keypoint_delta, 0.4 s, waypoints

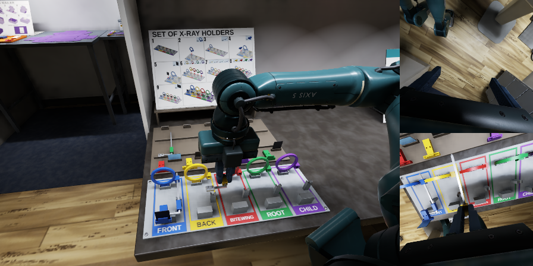R 55 344 290, 1 100 0, 99 0 14, 11. L -455 221 -47, 0 100 0, -87 0 -49, 110. Base. Head -29 37. Camera 463, 0 60 80, 100 0 0

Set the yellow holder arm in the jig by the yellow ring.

R500500501511500501489500498 L500500501 B460532500 E501500
